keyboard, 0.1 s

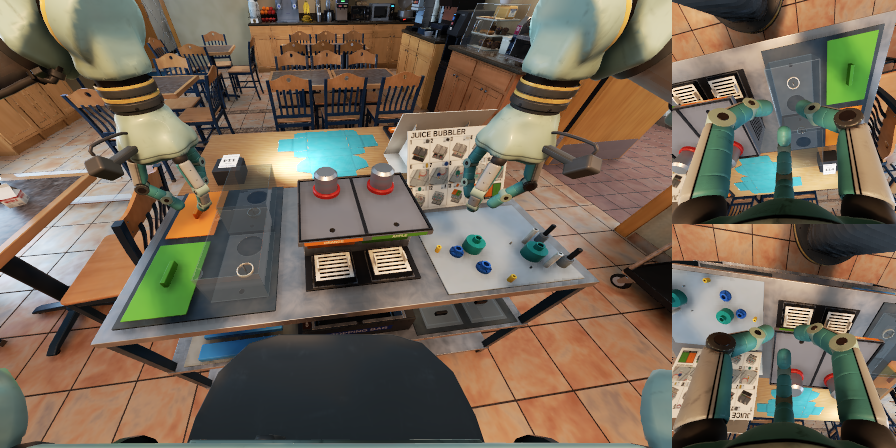R 251 250 304, 0 100 0, -96 0 27, 27, tips 0 -22 146, 19 11 147, -19 11 147. L -249 250 304, 0 100 0, -90 0 -44, 31, tips 0 24 147, 21 -12 146, -21 -12 146. Base. Camera 616, 0 72 69, 100 0 0

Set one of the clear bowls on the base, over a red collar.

B -1 15 -3.3
